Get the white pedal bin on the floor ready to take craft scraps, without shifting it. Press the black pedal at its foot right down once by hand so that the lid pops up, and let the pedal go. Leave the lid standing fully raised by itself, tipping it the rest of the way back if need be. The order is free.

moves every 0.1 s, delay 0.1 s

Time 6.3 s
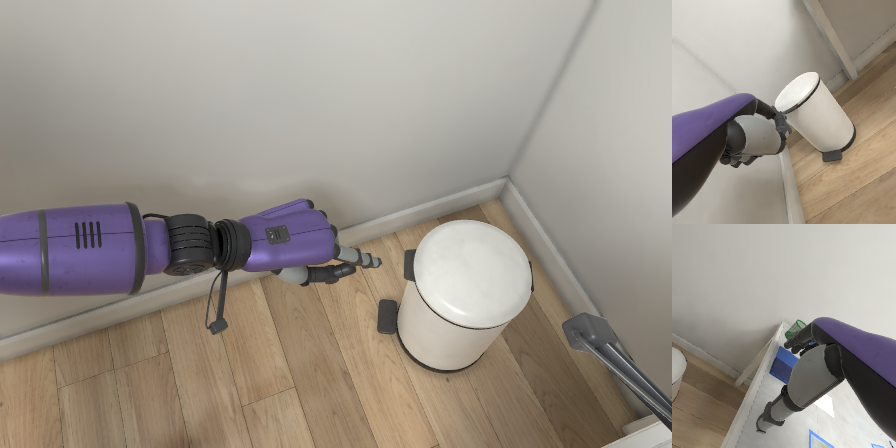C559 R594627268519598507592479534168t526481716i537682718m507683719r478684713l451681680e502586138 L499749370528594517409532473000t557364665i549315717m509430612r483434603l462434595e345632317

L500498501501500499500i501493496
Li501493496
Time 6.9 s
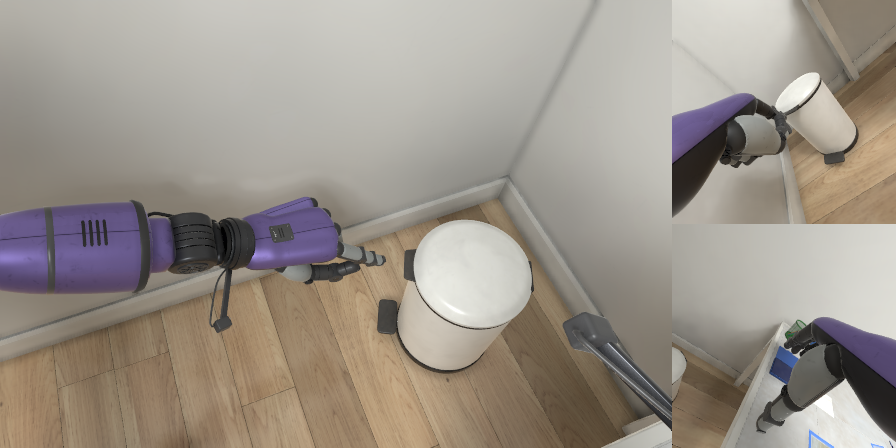C559 R594627268519598507592479534168t526481716i537682718m507683719r478684713l451681680e502586138 L499748370529594518409533473000t557364665i549315717m509430612r483434603l462434595e346632316

Li501493496
Li501493496
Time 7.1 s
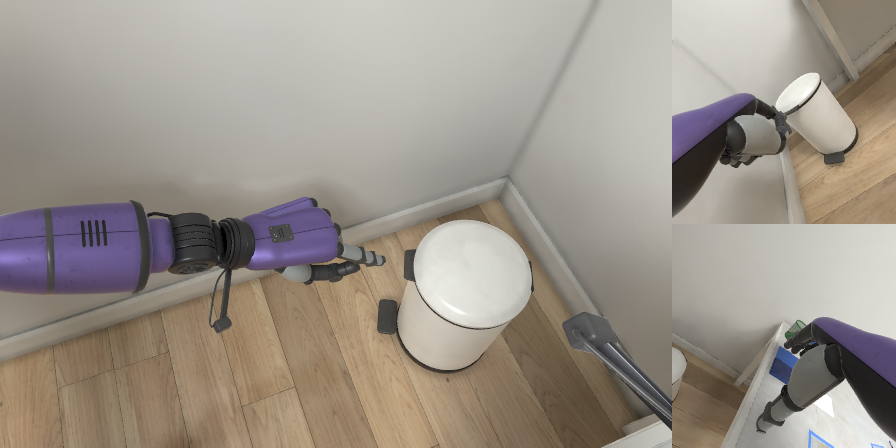C559 R594626268519598507592479534168t526481716i537682718m507683719r478684713l451681680e502586138 L499748370529594518409533473000t557364665i549315717m509430612r483434603l462434595e345632316

Li501493496
Li501493496
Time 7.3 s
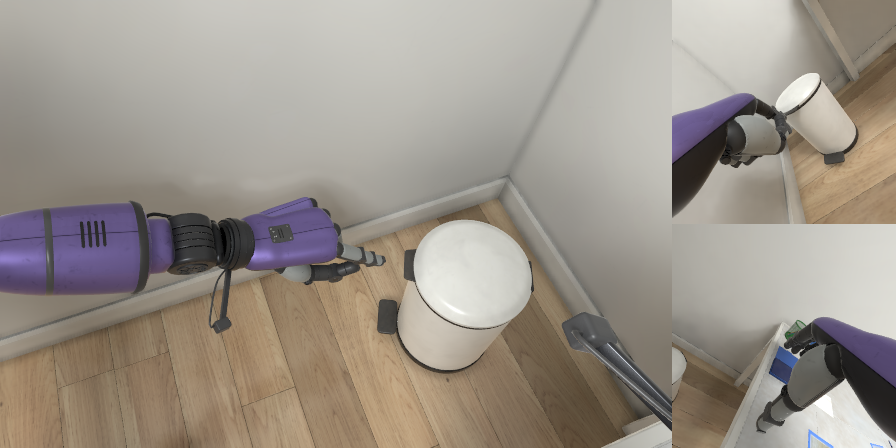C559 R594626268519598507592479534168t526481716i537682718m507683719r478684713l451681680e502586138 L499748370529594518409533473000t557364665i549315717m509430612r483434603l462434595e345632316

Li501493496
L499500499i501493496
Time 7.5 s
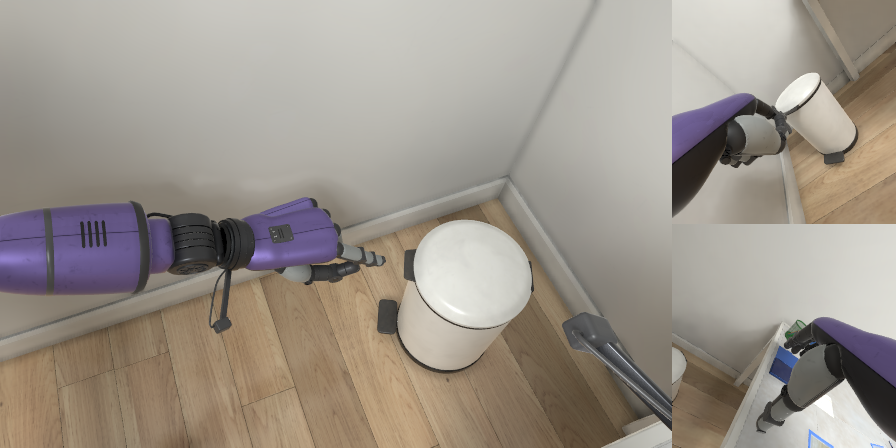C559 R594626268519598507592479534168t526481716i537682718m507683719r478684713l451681680e502586138 L499748370529594518409533473000t557364665i549315717m509430612r483434603l462434595e345632316

R499498500e502498507 L499502499i501493496e511502503
R499498500e503500507 L499504499i501493496e511504503
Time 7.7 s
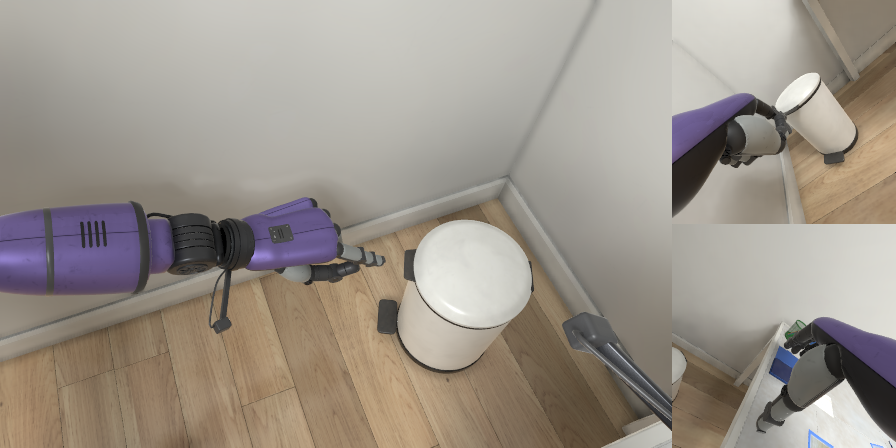C559 R594626268519598507592479534168t526481716i537682718m507683719r478684713l451681680e503586138 L499749370529594518409533473000t557364665i549315717m509430612r483434603l462434595e345632316

Re503502507 L499506500i501493496e511506503
Re503503507 L500507500i501493496e512507503
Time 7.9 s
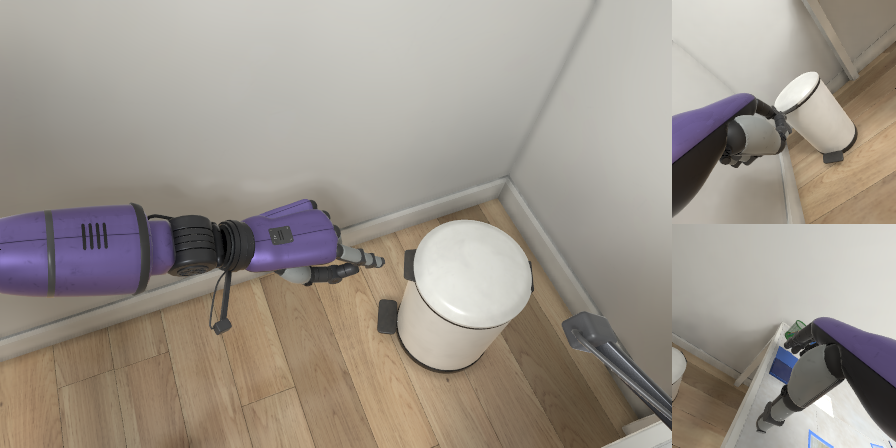C559 R594626268519598507592479534168t526481716i537682718m507683719r478684713l451681680e503587138 L499750370529594518409533473000t557364665i549315717m509430612r483434603l462434595e345634316

Re503505508 L500509499i501493496e511509504
R499498500e504506508 L499511499i501493496e511511503
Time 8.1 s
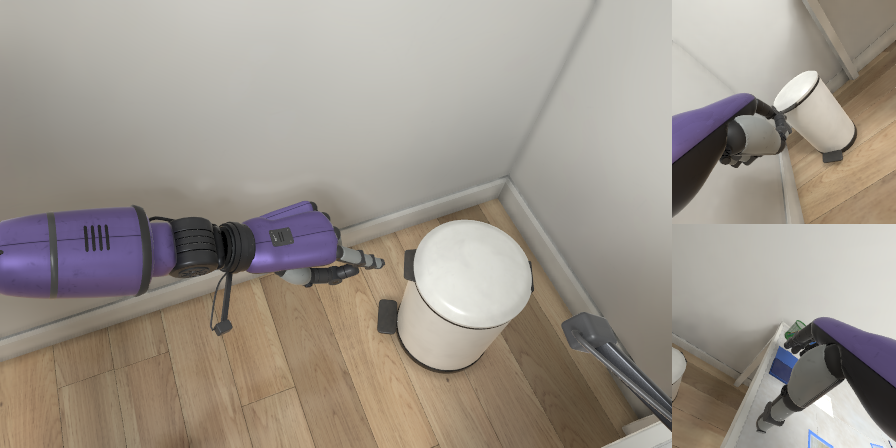C559 R594626268519598507592479534168t526481716i537682718m507683719r478684713l451681680e504589138 L499753370529594518409533473000t557364665i549315717m509430612r483434603l462434595e345636316

Re505506508 L499512499i501493496e511513502
Re505507508 L499513500i501493496e511515502
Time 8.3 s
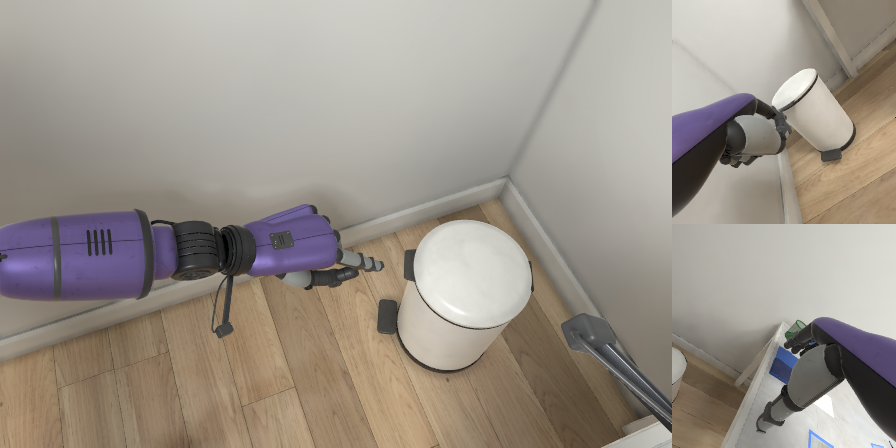C559 R594626268520598508592479534168t526481716i537682718m507683719r478684713l451681680e505591138 L499756370529594518409533473000t557364665i549315717m509430612r483434603l462434595e345639316

Re506509509 L499515500i501493496e511516503
Re506510509 L499517499i501493496e511517503
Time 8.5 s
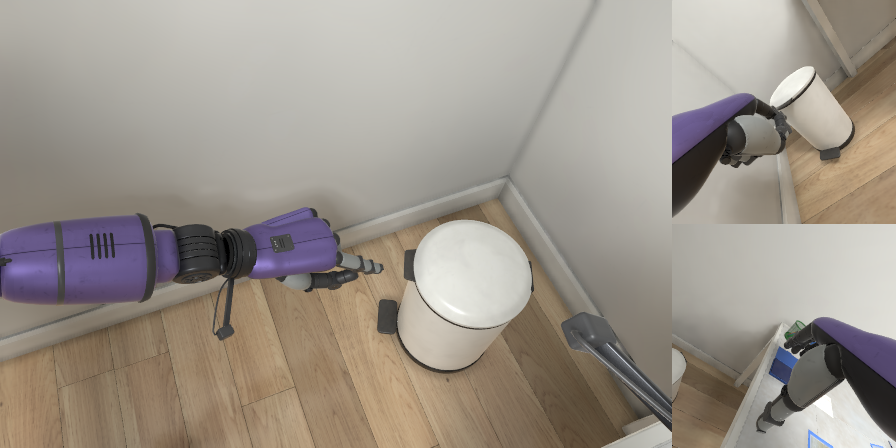C559 R594626268520598508592479534168t526481716i537682718m507683719r478684713l451681680e506593139 L499759370529594518409533473000t557364665i549315717m509430612r483434603l462434595e345643316

R499498500e506510509 L499518499i501493496e511519502
Re507510509 L500519499i501493496e511520502
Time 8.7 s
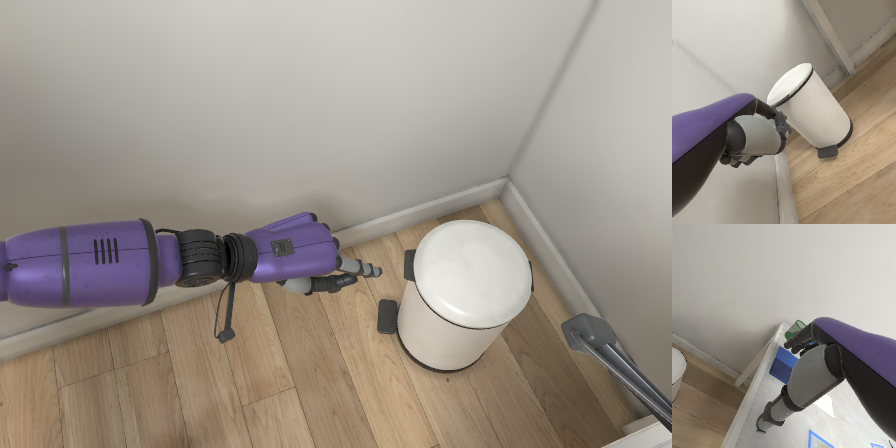C559 R594626268520598508592479534168t526481716i537682718m507683719r478684713l451681680e507596139 L499763370529594518409533473000t557364665i549315717m509430612r483434603l462434595e345647316

Re507511509 L500520500i501493496e511521503
Re507512510 L499521500i501493496e511521502
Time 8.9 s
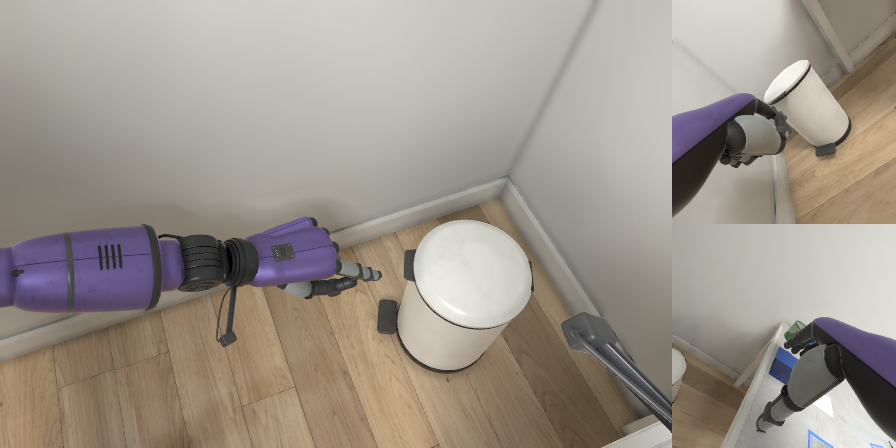C559 R594626268520598508592479534168t526481716i537682718m507683719r478684713l451681680e508599140 L499768370529594518409533473000t557364665i549315717m509430612r483434603l462434595e345652316

Re507511510 L499521500i501493496e511521502
R499497500e507511510 L499521499i501493496e511521502
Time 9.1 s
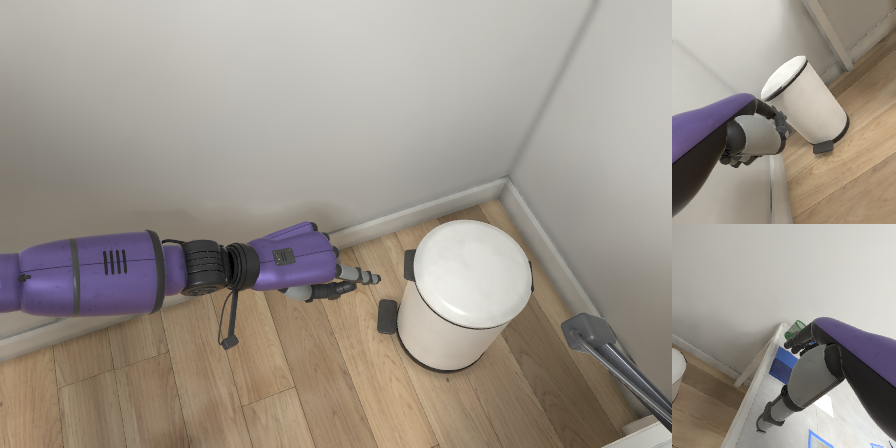C559 R594626268519598508592479534168t526481716i537682718m507683719r478684713l451681680e510602141 L499773370529594518409533473000t557364665i549315717m509430612r483434603l462434595e345656316

Re507511510 L499522499i501493496e511521502
Re507511509 L499522499500500500500i501493496e511521501
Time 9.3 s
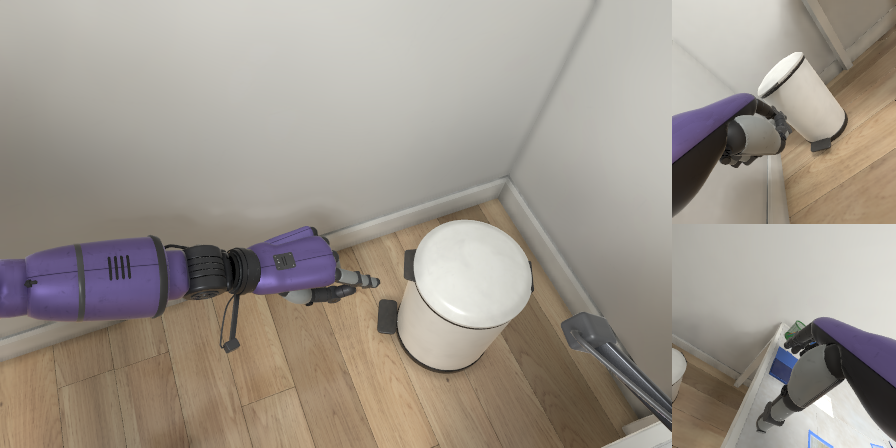C559 R594626268520598508592479534168t526481716i537682718m507683719r478684713l451681680e511604141 L499777369529594518409533473000t557364665i549315717m509430612r483434603l462434595e345658316

Re507512509 L499522499i501493496e511521502
Re507512509 L500522499i501493496e511521502
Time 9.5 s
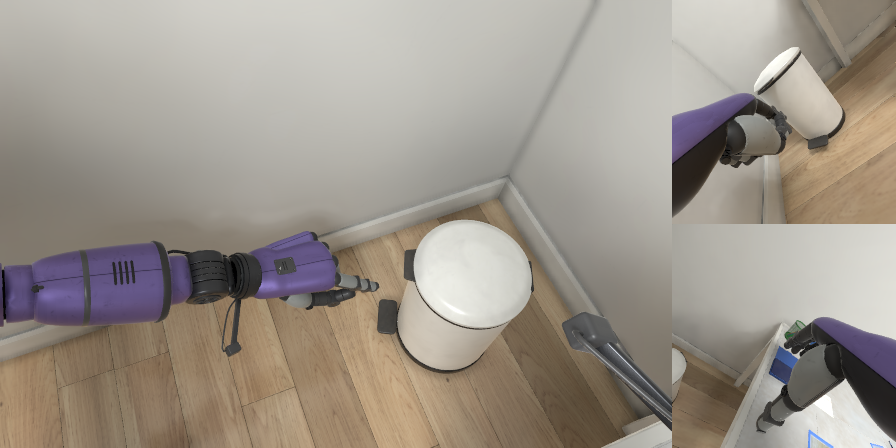C559 R594626268520598508592479534168t526481716i537682718m507683719r478684713l451681680e513608142 L499783369528594518409532473000t557364665i549315717m509430612r483434603l462434595e346665316

Re507512509 L499521500i501493496e510521502
Re507511510 L500518500i501493496e509521502
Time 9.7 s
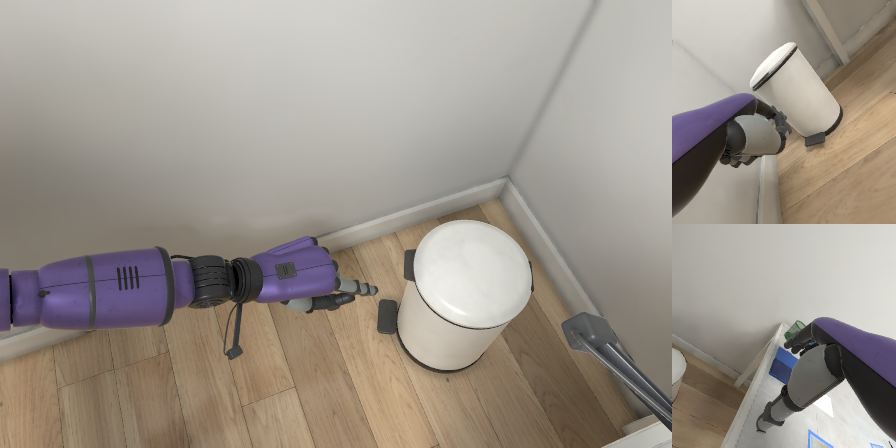C559 R594626268520598508592479534168t526481716i537682718m507683719r478684713l451681680e515611143 L498788369528594518409532473000t557364665i549315717m509430612r483434603l462434595e346670316

Re506511509 L500518500i501493496e508521502
Re507512509 L500519499i501493496e509521501
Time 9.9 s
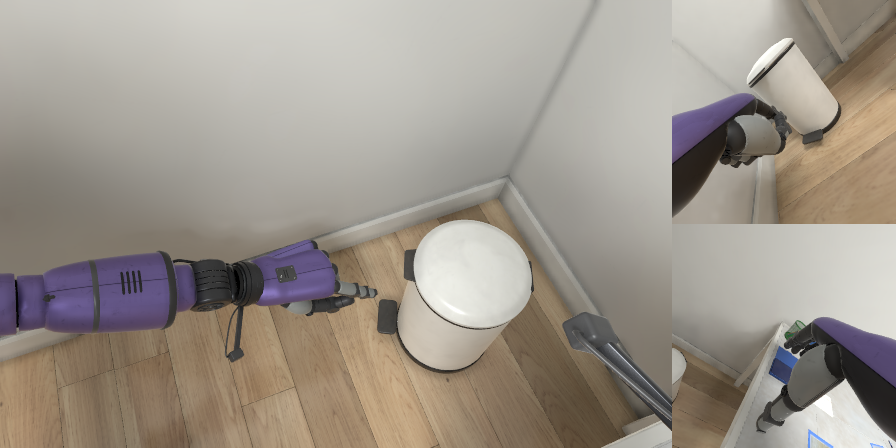C559 R594626268519598508592479534168t526481716i537682718m507683719r478684713l451681680e516614144 L499792369528594518409532473000t557364665i549315717m509430612r483434603l462434595e346675316

R499500500e507512509 L500519499i501493496e508521501
Re507512509 L500517500i501493496e507521502
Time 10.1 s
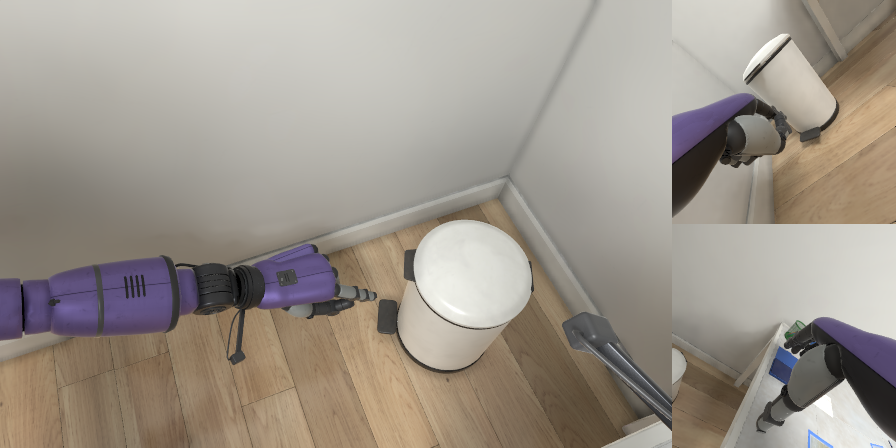C559 R594626268520598508592479534168t526481716i537682718m507683719r478684713l451681680e518616146 L499797369528594518409532473000t557364665i549315717m509430612r483434603l462434595e346679316

Re507512509 L499516500i501493496e506521502
Re507512509 L499515500i501493496e505521502
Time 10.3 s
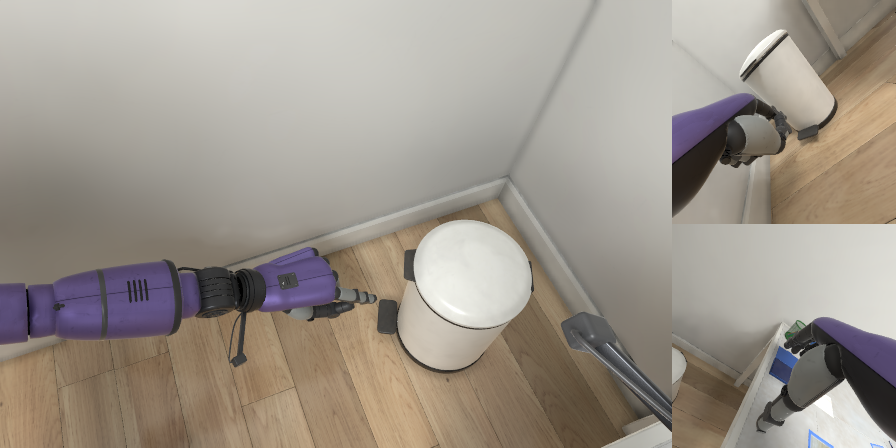C559 R594626268520598508592479534168t526481716i537682718m507683719r478684713l451681680e519619147 L499800369528594518409532473000t557364665i549315717m509430612r483434603l462434595e345684316

Re506510508 L500513500i501493496e506518502
Re504508507 L501511500i501493496e508514502
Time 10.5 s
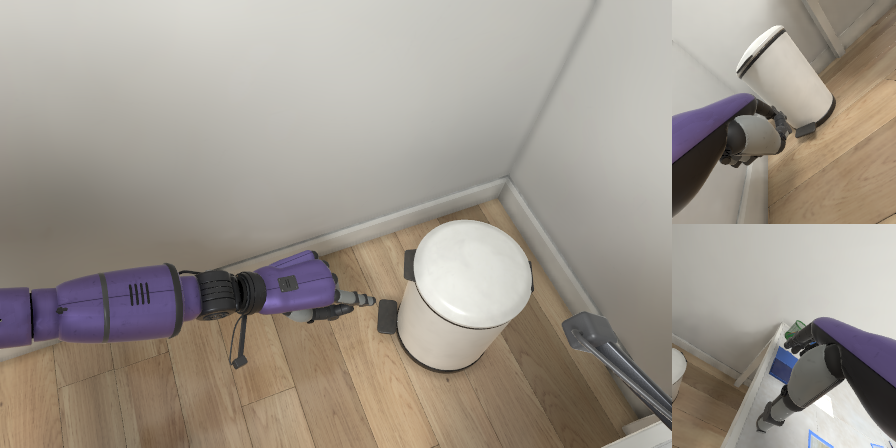C559 R594626268519598508592479534168t526481716i537682718m507683719r478684713l451681680e520620148 L499803369528594518409532473000t557364665i549315717m509430612r483434603l462434595e345686316

R499499499e503506506 L501509500i501493496e509511502
Re503506505 L500508500i501493496e508510502
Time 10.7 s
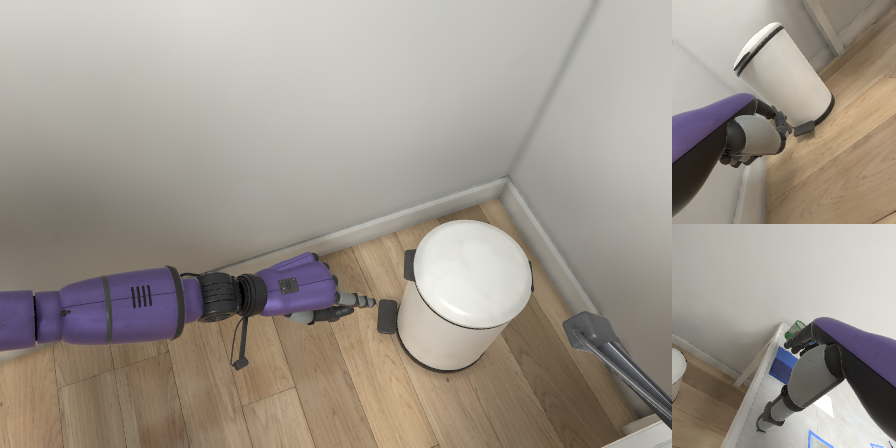C559 R594626268519598508592479534168t526481716i537682718m507683719r478684713l451681680e522622149 L499805370529594518409533473000t557364665i549315717m509430612r483434603l462434595e345690316

L499507500i501493496e508508501
R499501500 L500505500i501493496e508506502
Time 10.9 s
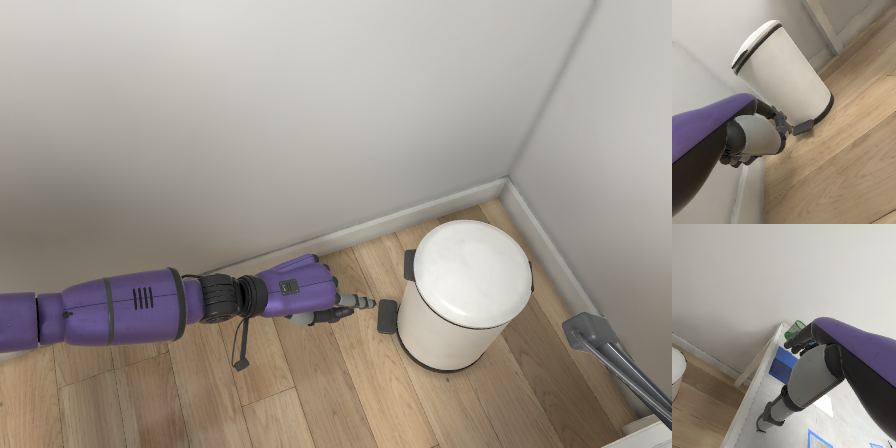C559 R594626268519598507592479534168t526481716i537682718m507683719r478684713l451681680e523624149 L499808370528594518409532473000t557364665i549315717m509430612r483434603l462434595e345693316

L501502500i501493496e509504502
Li501493496
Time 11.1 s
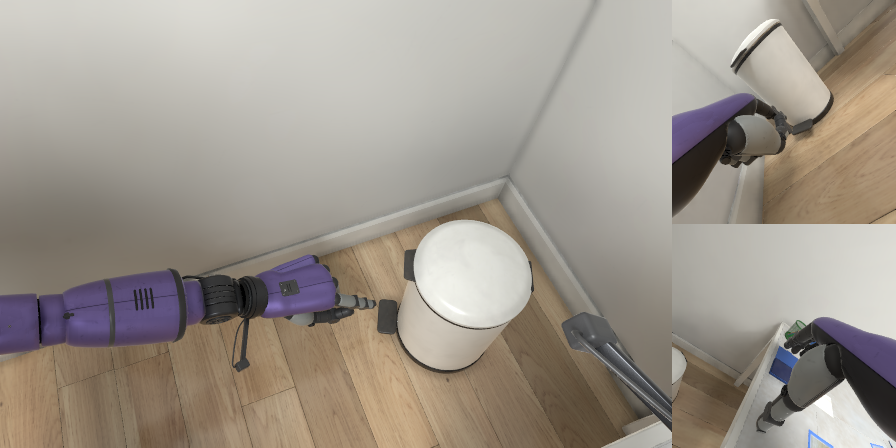C559 R593626268519598507592479534168t526481716i537682718m507683719r478684713l451681680e523624150 L499808370529594518409533473000t557364665i549315717m509430612r483434603l462434595e345694316

Li501493496
L500499500i501493496
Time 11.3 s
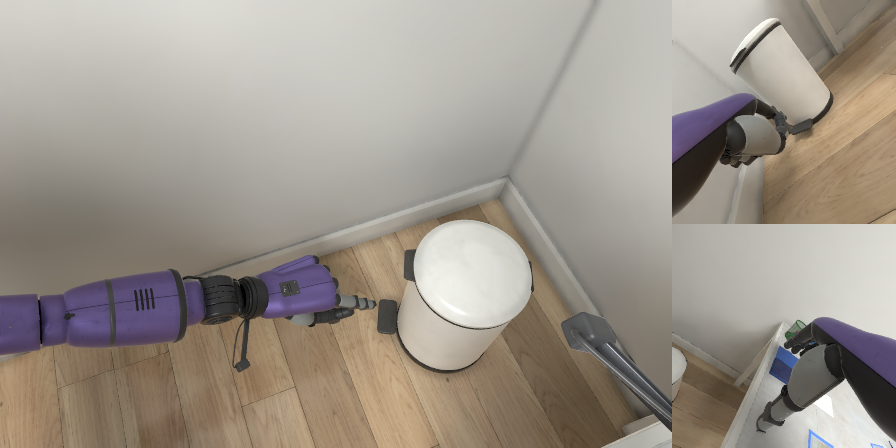C559 R594626268519598507592479534168t526481716i537682718m507683719r478684713l451681680e523624150 L499808370529594518409533473000t557364665i549315717m509430612r483434603l462434595e345694316

R499499500 Li501493496
Li501493496
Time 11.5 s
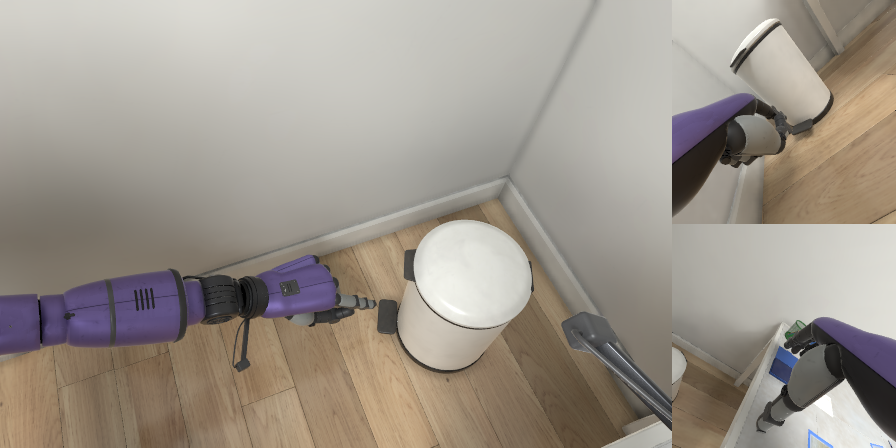C559 R594626268519598507592479534168t526481716i537682718m507683719r478684713l451681680e523624150 L499808370529594518409533473000t557364665i549315717m509430612r483434603l462434595e345694316

Li501493496
L504504500i501493496
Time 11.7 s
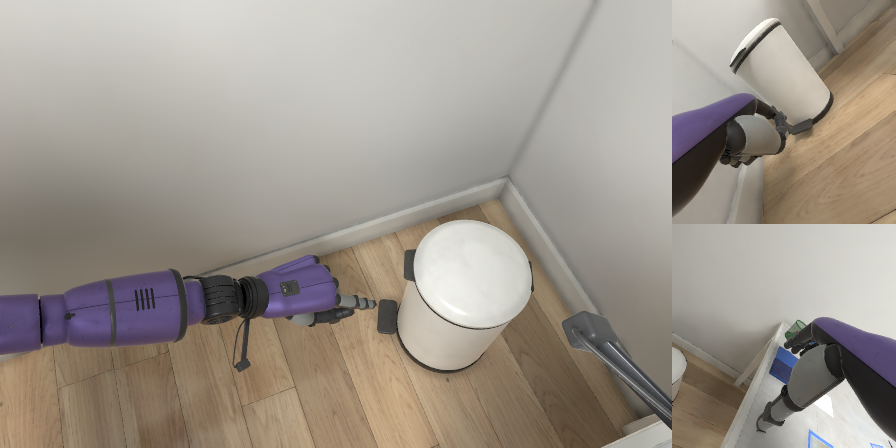C559 R594626268519598507592479534168t526481716i537682718m507683719r478684713l451681680e523624150 L499808370529594518409533473000t557364665i549315717m509430612r483434603l462434595e345694316

L512514501499500502500i501493496
L519522501499500503500i501493496
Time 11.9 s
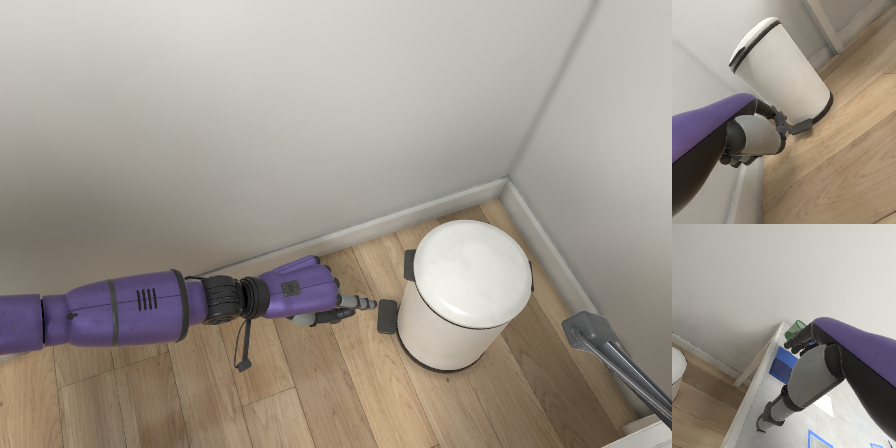C559 R594626268519598507592479534168t526481716i537682718m507683719r478684713l451681680e523624150 L502811370528594517409532473000t557364665i549315717m509430612r483434603l462434595e349694317

L522526502499500504500i501493496
L518525501499500504500i501493496
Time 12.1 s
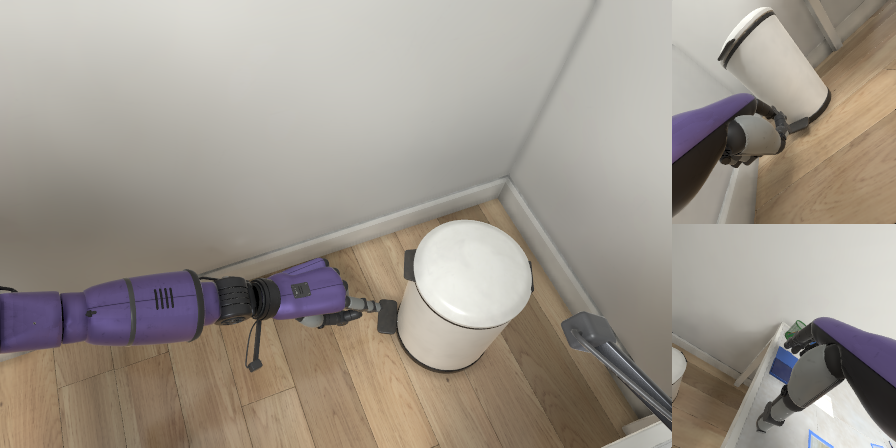C559 R594626268519598507592479534168t526481716i537682718m507683719r478684713l451681680e523625150 L506818370525595516408529473000t557364665i549315717m509430612r483434603l462434595e359693319

L512522501499499503500i501493496
L504520500500499503500i501493496
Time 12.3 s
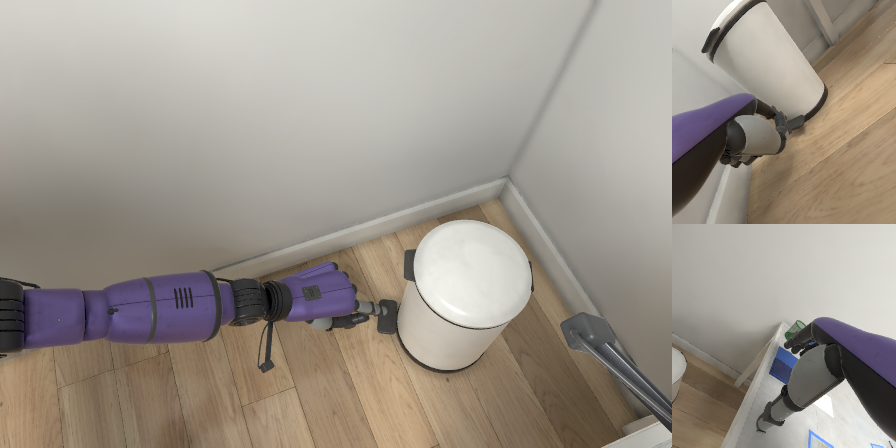C559 R594626268519598508592479534168t526481716i537682718m507683719r478684713l451681680e523625150 L509823371523596515408526472000t557364665i549315717m509430612r483434603l462434595e367692320

L500517499500500504500i501493496
L498514499499500504500i501493496
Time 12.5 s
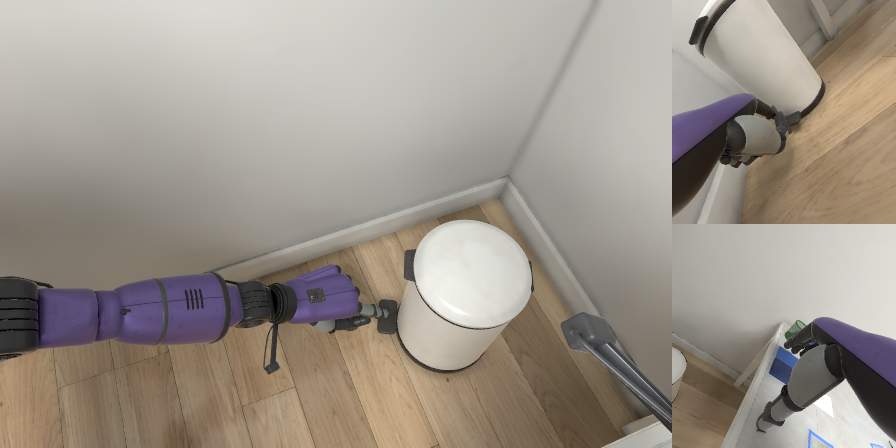C559 R594626268519598507592479534168t526481716i537682718m507683719r478684713l451681680e523625150 L509827371520597515407524472000t557364665i549315717m509430612r483434603l462434595e372691320

L498511499498500505500i501493496
L496513498498500507500i501494496
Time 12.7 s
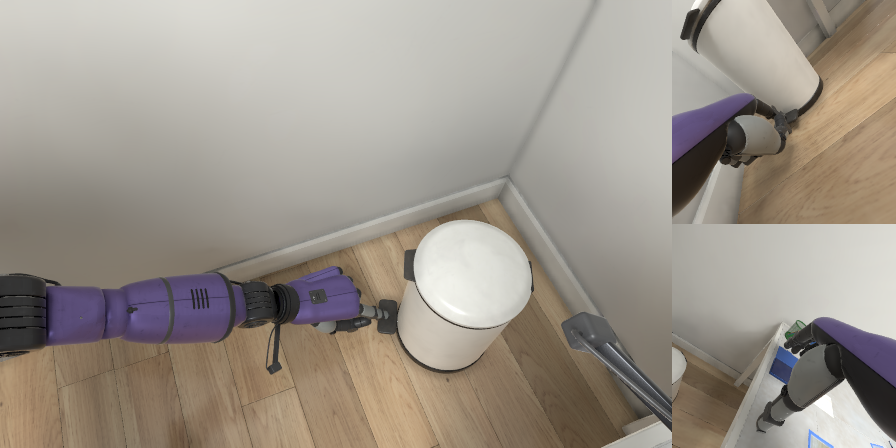C559 R594626268519598507592479534168t526481716i537682718m507683719r478684713l451681680e523624150 L510828371519597514407523473000t557364665i549313717m509430612r483434603l462434595e374690322

L495516498498500509500i502493495
L495518497498500511500i502497496
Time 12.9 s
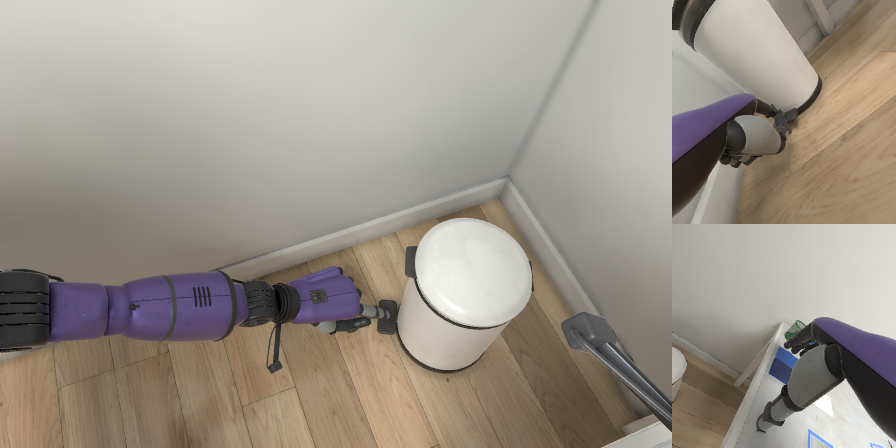C559 R593626268519598507592479534168t526481716i537682718m507683719r478684713l451681680e523624150 L509830371518597514406521473000t557364665i549305712m509430612r483434603l462434595e375689323

L495518497497499512500i502497496
L496519495497499513500i501504499
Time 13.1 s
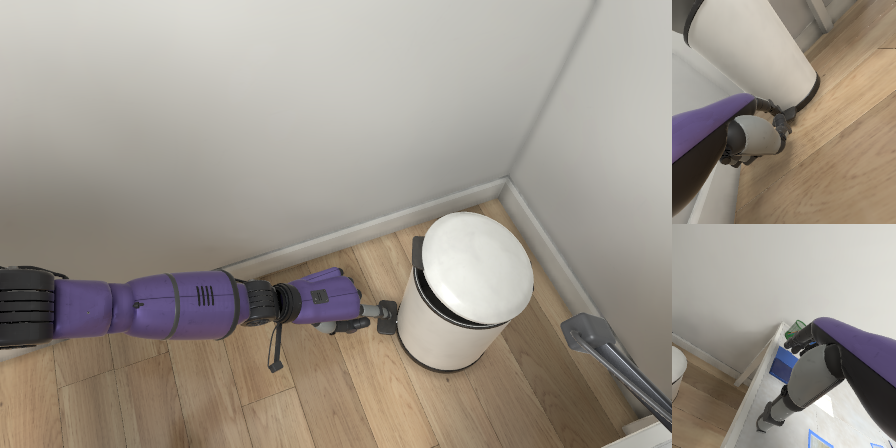C559 R593626268519598507592479534168t526481716i537682718m507683719r478684713l451681680e523624150 L509832371515598512406518472000t557364665i550302709m509430612r483434603l462434595e377689324

L496520495497500514500i502502499
L496517495i501513504
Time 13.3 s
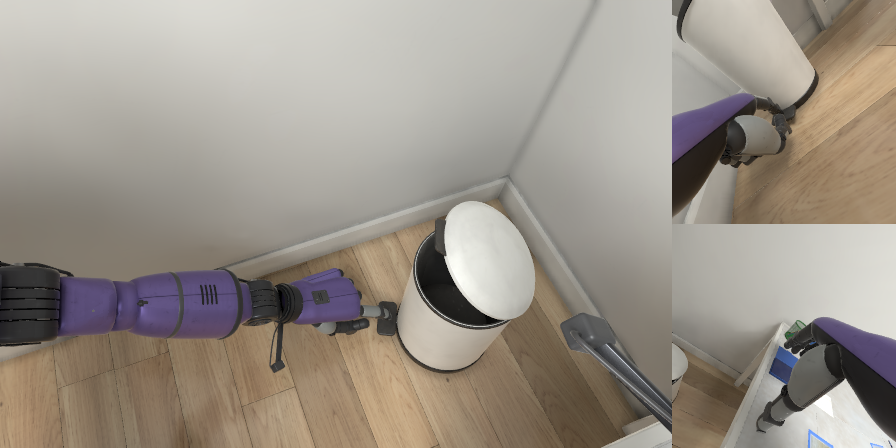C559 R593626268519598507592479534168t526481716i537682718m507683719r478684713l451681680e523625150 L509834371513598511405516472000t557364665i550300706m509430612r483434603l462434595e380688325

L495514496498500513500i502509505
Li501512506
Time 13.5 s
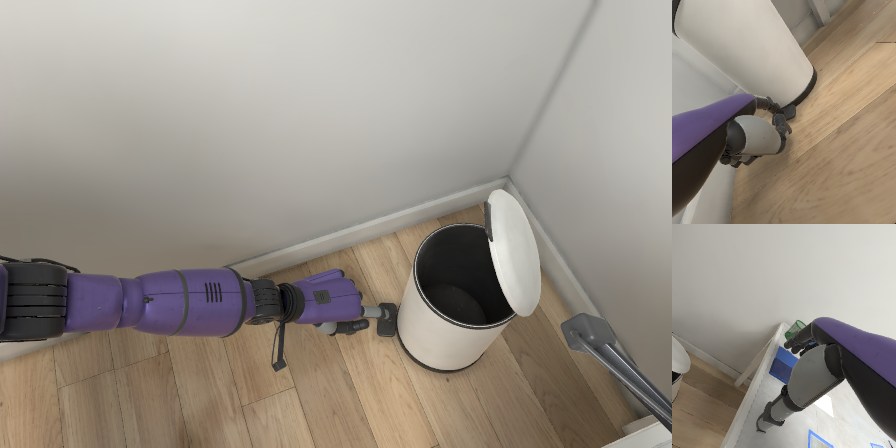C559 R593626268519598507592479534168t526481716i537682718m507683719r478684713l451681680e523625150 L508835371511599511405514472000t557364665i551299706m509430612r483434603l462434595e382687326

Li500513506
Li500512506
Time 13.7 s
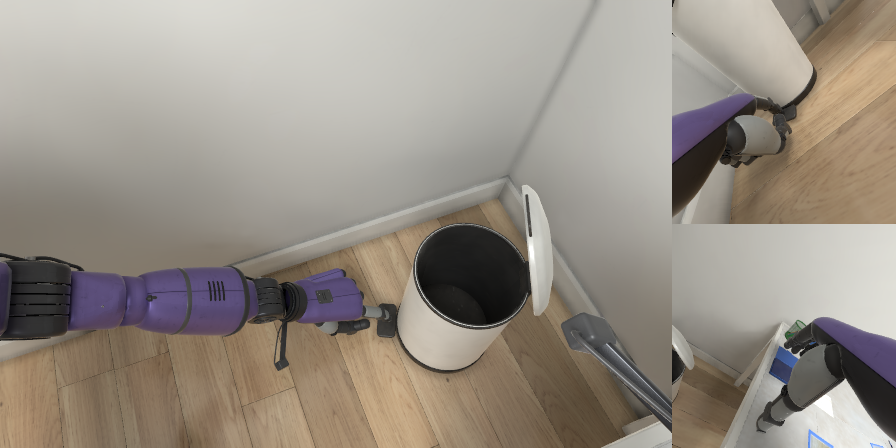C559 R593626268519598507592479534168t526481716i537682718m507683719r478684713l451681680e523624150 L509835371510599510405513471000t557364665i552300708m509430612r483434603l462434595e382686326

Li499516507
L494510493
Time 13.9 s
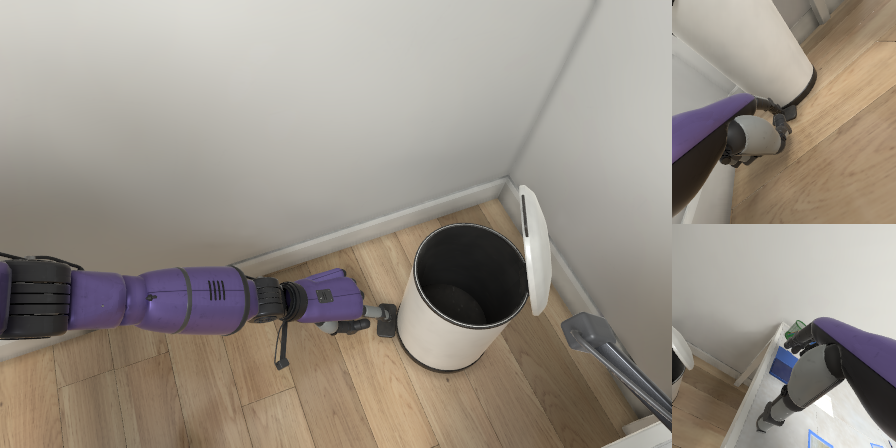C559 R593626268519598507592479534168t526481716i537682718m507683719r478684713l451681680e523624150 L509835371510599510405513472000t557364665i552301709m509430612r483434603l462434595e382686326

L495503494500500505500i499511504
L496493495502500500500i499512505
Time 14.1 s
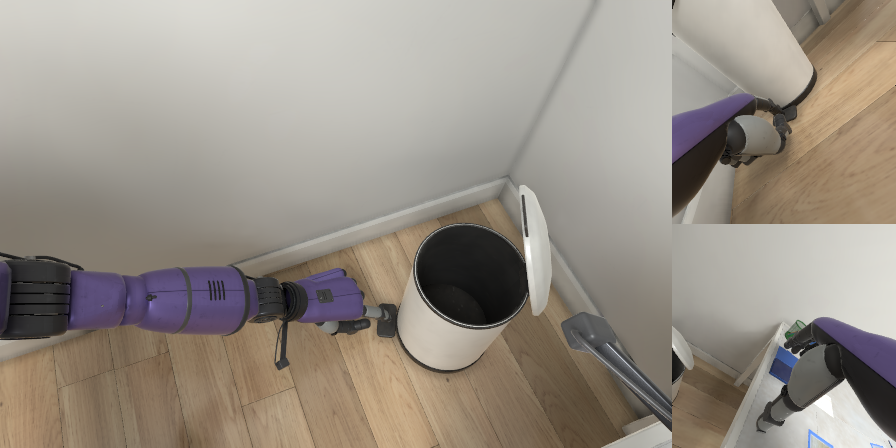C559 R594626268519598507592479534168t526481716i537682718m507683719r478684713l451681680e523624150 L508834371511599511405514471000t557364665i551306711m509430612r483434603l462434595e381687326

L499480496503500495500i499511505
L505467499504501489500i499508503
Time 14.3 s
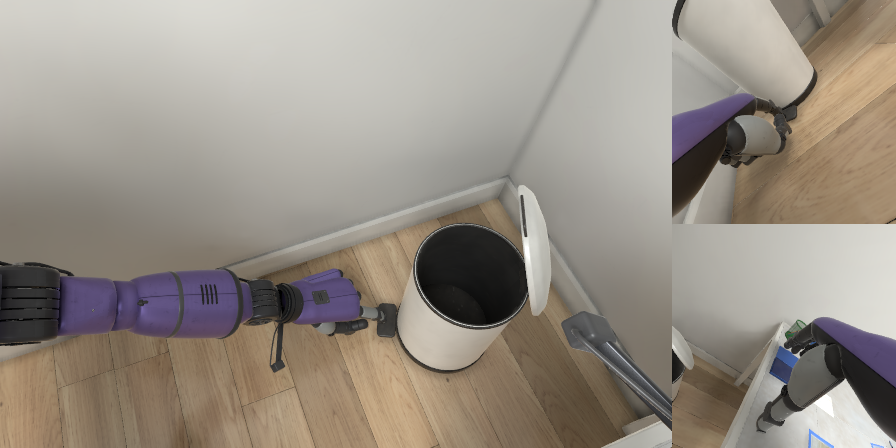C559 R594626268519598507592480534168t526481716i537682718m507683719r478684713l451681680e523624150 L508831370516598513406519472000t557364665i550314714m509430612r483434603l462434595e374690323

L504462503504502486500i500502501
L501464503504503485500i500494498
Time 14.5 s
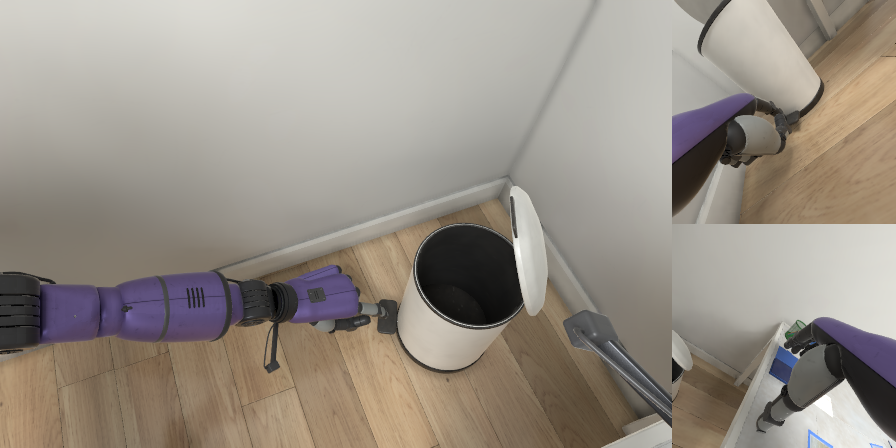C559 R594626268519598507592480534168t526481716i537682718m507683719r478684713l451681680e523624150 L510822371526595516408529474000t557364665i550318716m509430612r483434603l462434595e366691321

L502463502503503485500i500491497
L504462502502504484500i500493497
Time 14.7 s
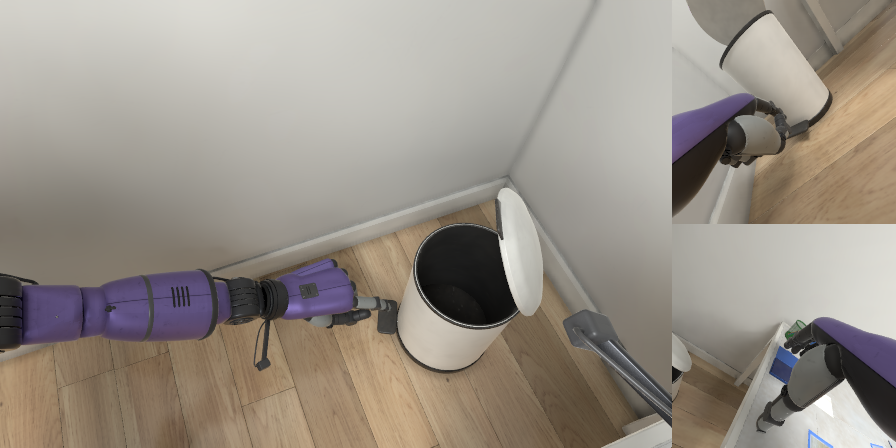C559 R594626268519598507592480534168t526481716i537682718m507683719r478684713l451681680e523624150 L511814372537591518411540477000t557364665i550311714m509430612r483434603l462434595e359692321

L505461503502504483500
L505461503502504483500
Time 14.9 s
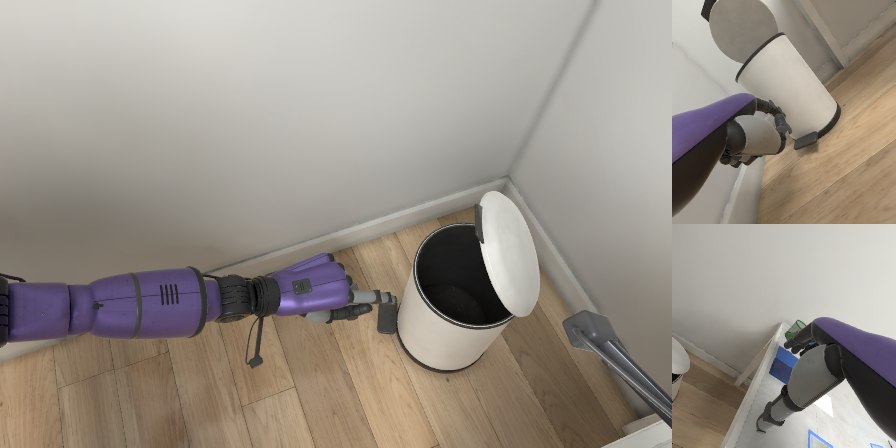C559 R594626268519598507592480534168t526481716i537682718m507683719r478684713l451681680e523624150 L513805373548586519416551480000t557364665i550308712m509430612r483434603l462434595e355692323

L506461502502504484500
L509459504502504484500
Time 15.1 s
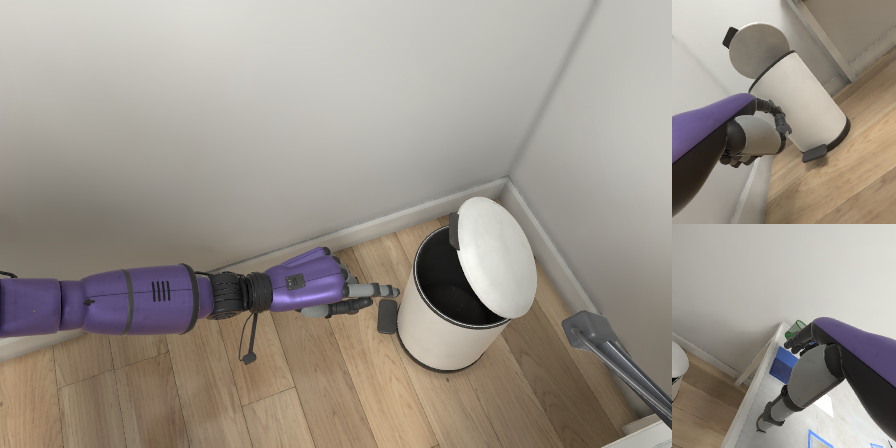C559 R594626268519598507592480534168t526481716i537682718m507683719r478684713l451681680e523624150 L515796374558579519422561484000t557364665i550308712m509430612r483434603l462434595e352691325

L509461504502504484500
L509464504502504484500
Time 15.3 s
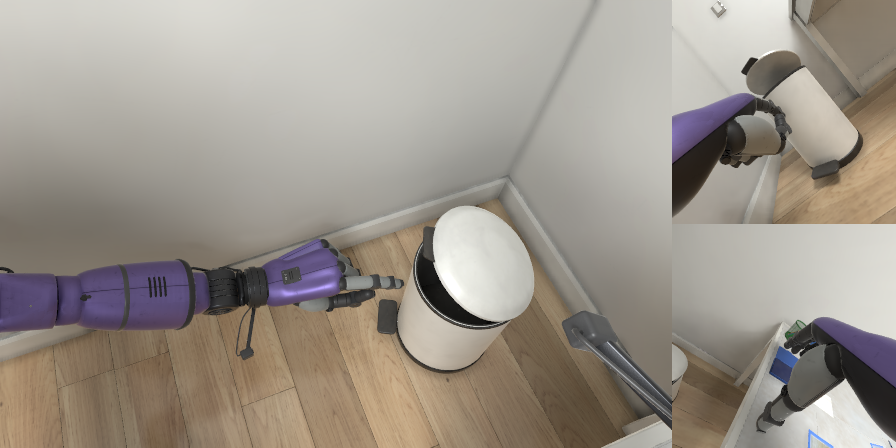C559 R594626268519598507592479534168t526481716i537682718m507683719r478684713l451681680e523624150 L518787375567572519430570487000t557364665i550308712m509430612r483434603l462434595e351690327

L507466502502503488500
L504467500
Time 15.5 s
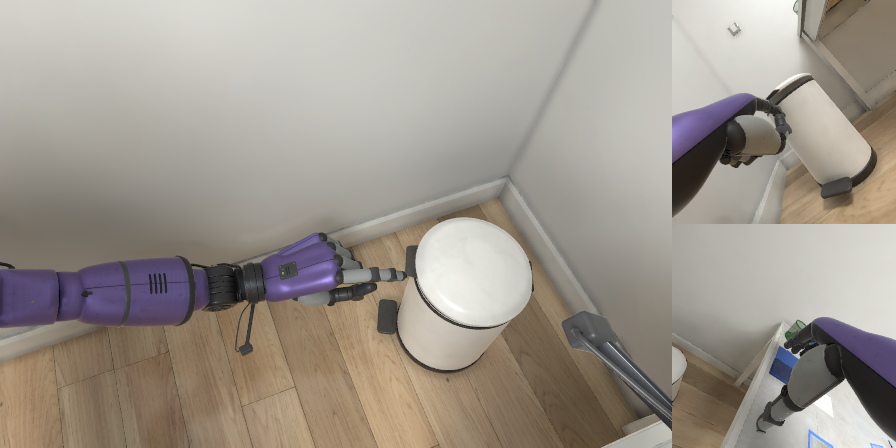C559 R594626268519598507592479534168t526481716i537682718m507683719r478684713l451681680e523624150 L520779375574564518436576490000t557364665i550308712m509430612r483434603l462434595e352690328

L503465499
L502462499
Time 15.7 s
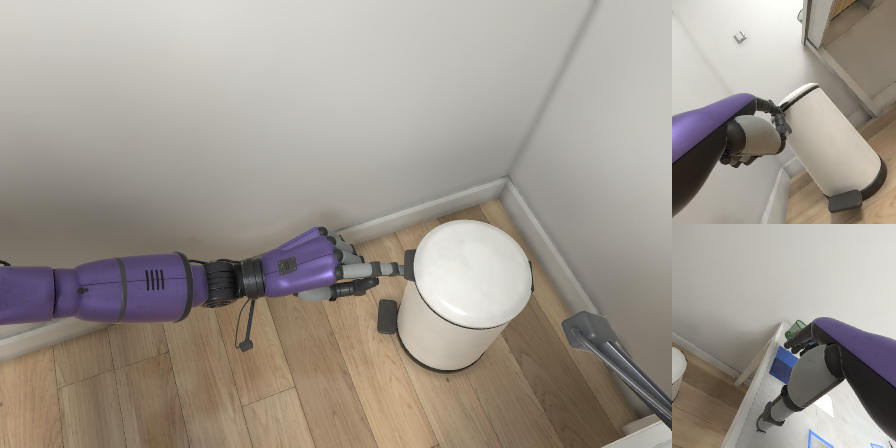C559 R594626268519598507592480534168t526481716i537682718m507683719r478684713l451681680e523624150 L520772375574565518436576490000t557364665i550309712m509430612r483434603l462434595e347689329

L504458499501500499500
L507454499501499499500
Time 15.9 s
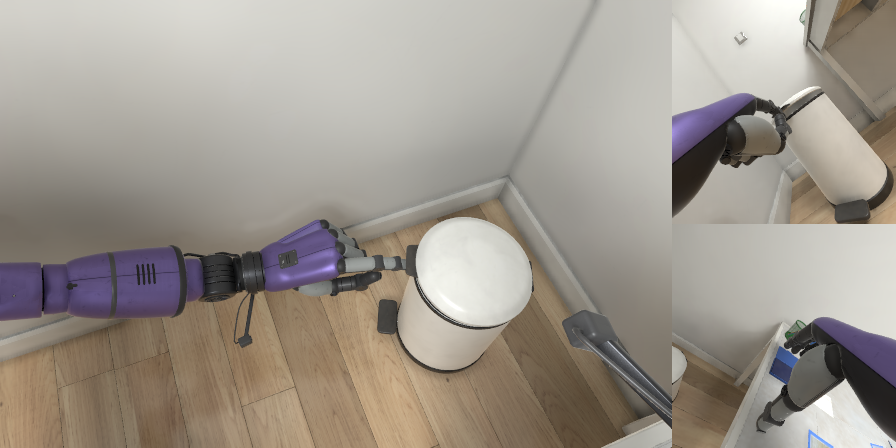C559 R594626268519598507592480534168t526481716i537682718m507683719r478684713l451681680e523624150 L521764375574565519435576490000t557364665i550310713m509430612r483434603l462434595e342689329

L512451497501499498500i500497500
L516450497
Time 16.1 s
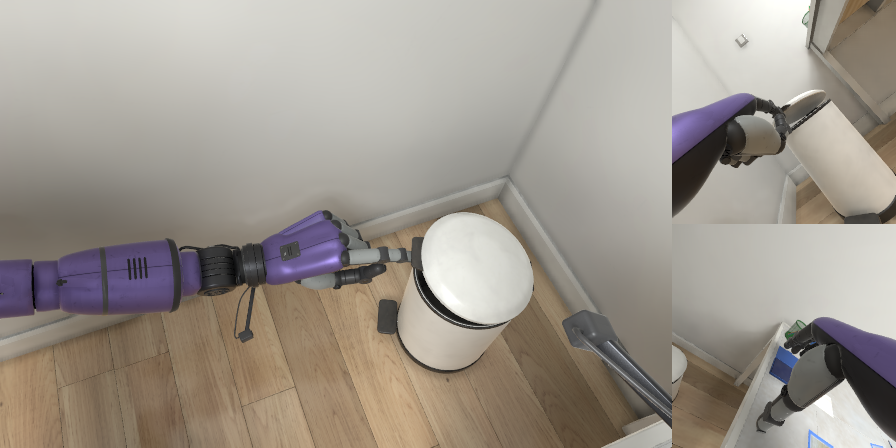C559 R594626268519598507592480534168t526481716i537682718m507683719r478684713l451681680e523624150 L523754375573565520435576490000t557364665i550309713m509430612r483434603l462434595e339689329

L521450497502500498500i501497499
L525451497502499499500
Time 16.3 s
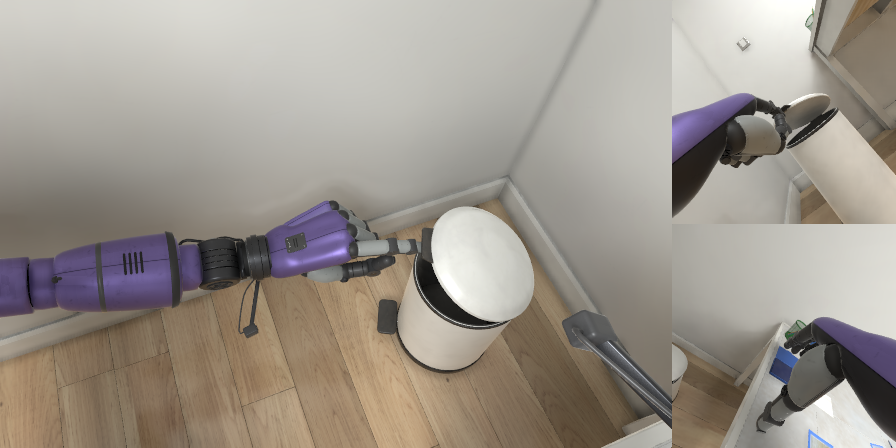C559 R594626268519598507592480534168t526481716i537682718m507683719r478684713l451681680e523624150 L527746375573565520436576490000t557364665i550308713m509430612r483434603l462434595e339689329

L532456496
L538461495
